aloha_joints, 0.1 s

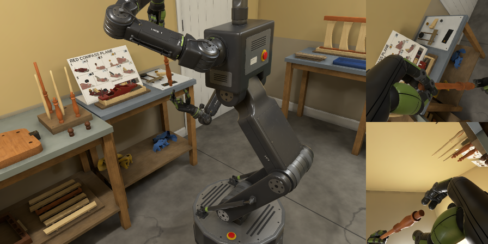R joints 39 13 -114 62 -106 -95 -37, 384 5 874, 6 21 98, 83 53 -16, 45, tips 15 17 124, 24 76 125, 6 77 125, -10 40 66, -22 39 60. L joints 126 44 -81 115 105 -83 35, 377 102 1211, 1 10 -100, -77 64 5, 0, tips 15 -51 120, 25 -49 123, 4 -50 124, -10 -43 56, -22 -42 51. Torso joints 410. Base. Camera -587 1014 1443, 61 -64 -48, -75 -66 -7
[2.194, 0.773, -1.415, 2.003, 1.830, -1.450, 0.616, 0.00, 0.015, -0.051, 0.120, 0.025, -0.049, 0.123, 0.004, -0.050, 0.124, -0.010, -0.043, 0.056, -0.022, -0.042, 0.051, 0.678, 0.218, -1.987, 1.091, -1.856, -1.660, -0.653, 0.47, 0.015, 0.017, 0.124, 0.024, 0.076, 0.125, 0.006, 0.077, 0.125, -0.010, 0.040, 0.066, -0.022, 0.039, 0.060, 0.410, 0.000, 0.000, 0.000]

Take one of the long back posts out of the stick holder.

[2.193, 0.774, -1.415, 2.003, 1.829, -1.449, 0.616, 0.00, 0.018, -0.068, 0.110, 0.021, -0.040, 0.119, 0.005, -0.039, 0.117, -0.010, -0.043, 0.056, -0.021, -0.041, 0.051, 0.661, 0.217, -1.971, 1.090, -1.905, -1.641, -0.657, 0.47, 0.015, 0.016, 0.124, 0.024, 0.076, 0.125, 0.006, 0.077, 0.125, -0.010, 0.040, 0.066, -0.021, 0.039, 0.059, 0.410, 0.000, 0.000, 0.000]
